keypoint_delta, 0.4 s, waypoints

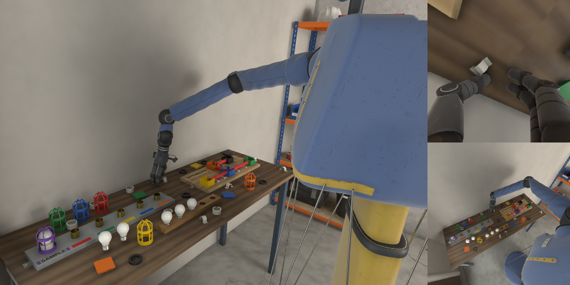R -271 718 1439, -16 99 4, -20 1 -98, 36, tips 0 -30 176, 15 28 178, -15 28 178. Base. Camera 744, 2 32 95, 100 -5 0

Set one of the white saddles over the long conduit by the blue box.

R510500499502500504500500496t500501500i500500500m500500500 B500500500
